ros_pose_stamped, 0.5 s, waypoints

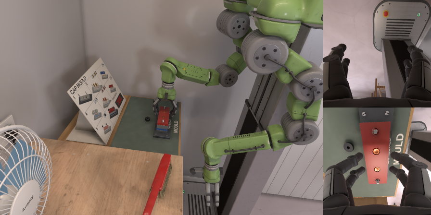R 337 -119 886, 0 0 -100, -100 5 0, 58, tips 18 -37 146, 18 37 147, -18 37 146, -18 -37 146. L 97 190 695, -17 0 -99, 0 -100 0, 126, tips 18 74 147, 18 -74 147, -18 -74 147, -18 74 147. Base. Camera 368 857 1520, -1 -85 -53, -99 -5 10
right_pose: {position: {x: 0.3366, y: -0.1190, z: 0.8855}, orientation: {x: -0.691, y: 0.723, z: 0.000, w: 0.001}}
right_gripper: {position: 0.0583}
right_thumb: {thumb_x: 0.0184, thumb_y: -0.0373, thumb_z: 0.1465}
right_index: {index_x: 0.0184, index_y: 0.0370, index_z: 0.1468}
right_middle: {middle_x: -0.0184, middle_y: 0.0370, middle_z: 0.1465}
right_ring: {ring_x: -0.0184, ring_y: -0.0371, ring_z: 0.1464}
left_pose: {position: {x: 0.0975, y: 0.1897, z: 0.6954}, orientation: {x: -0.996, y: 0.000, z: 0.086, w: 0.001}}
left_gripper: {position: 0.1261}
left_thumb: {thumb_x: 0.0184, thumb_y: 0.0740, thumb_z: 0.1466}
left_index: {index_x: 0.0184, index_y: -0.0741, index_z: 0.1465}
left_middle: {middle_x: -0.0184, middle_y: -0.0741, middle_z: 0.1465}
left_ring: {ring_x: -0.0184, ring_y: 0.0741, ring_z: 0.1465}
base: {forward: 0.0000, left: 0.0000, turn_left: 0.000}

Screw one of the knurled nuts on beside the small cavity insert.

right_pose: {position: {x: 0.3507, y: -0.1229, z: 0.9007}, orientation: {x: -0.783, y: 0.622, z: 0.000, w: 0.001}}
right_gripper: {position: 0.0315}
right_thumb: {thumb_x: 0.0184, thumb_y: -0.0224, thumb_z: 0.1465}
right_index: {index_x: 0.0184, index_y: 0.0224, index_z: 0.1468}
right_middle: {middle_x: -0.0184, middle_y: 0.0229, middle_z: 0.1465}
right_ring: {ring_x: -0.0184, ring_y: -0.0228, ring_z: 0.1465}
left_pose: {position: {x: 0.0977, y: 0.1897, z: 0.6954}, orientation: {x: -0.996, y: 0.000, z: 0.086, w: 0.001}}
